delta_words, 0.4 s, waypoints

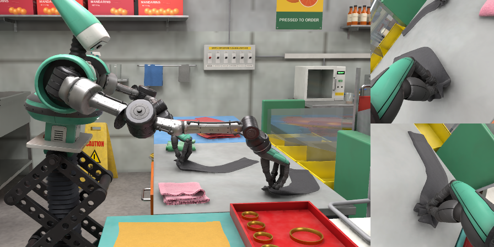R 277 406 1196, -2 100 -1, 90 2 44, 0, tips 15 48 123, 21 53 126, 2 48 124, -13 47 122, -28 49 110. L -17 399 1488, 0 100 -1, -95 0 31, 0, tips 14 -41 125, 22 -51 126, 2 -50 125, -12 -47 122, -27 -49 110. Base. Camera 1240, 0 17 99, 100 0 0

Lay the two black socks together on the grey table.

R up 3 open 1t506535479i497475488m503491495 L left 14 down 10 away 54 cw 9t507460477i496524488m503511494r500500500l500500500 B500500500
